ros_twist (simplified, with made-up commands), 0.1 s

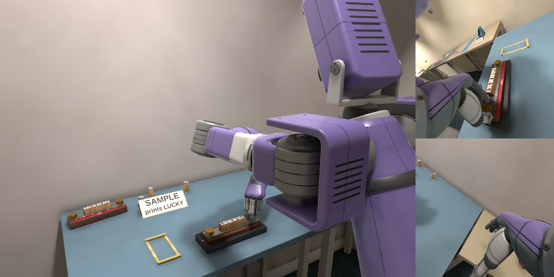R 450 -351 184, 0 0 -100, 100 0 0, 96, tips 15 -12 123, 21 106 124, 4 106 125, -13 107 122. L 405 35 55, 0 -1 -100, 60 -80 0, 22, tips 15 -28 124, 23 -64 126, 6 -66 125, -10 -43 56. Base. Camera -280 579 561, 84 -47 -27, -49 -87 -1

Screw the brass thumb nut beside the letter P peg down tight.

right_twist: {linear: {x: 0.000, y: 0.000, z: 0.000}, angular: {x: 0.00, y: 0.00, z: 0.00}}
right_gripper: {position: 0.096}
right_thumb: {thumb_x: 0.000, thumb_y: 0.000, thumb_z: 0.000}
right_index: {index_x: 0.000, index_y: 0.000, index_z: 0.000}
right_middle: {middle_x: 0.000, middle_y: 0.000, middle_z: 0.000}
right_ring: {ring_x: 0.000, ring_y: 0.000, ring_z: 0.000}
left_twist: {linear: {x: 0.000, y: 0.000, z: 0.000}, angular: {x: 0.00, y: 0.00, z: 0.00}}
left_gripper: {position: 0.030}
left_thumb: {thumb_x: 0.000, thumb_y: 0.019, thumb_z: 0.001}
left_index: {index_x: -0.003, index_y: -0.025, index_z: -0.001}
left_middle: {middle_x: 0.000, middle_y: -0.017, middle_z: 0.000}
left_ring: {ring_x: 0.000, ring_y: 0.002, ring_z: 0.017}
cmd_vel: {linear: {x: 0.000, y: 0.000}, angular: {z: 0.00}}
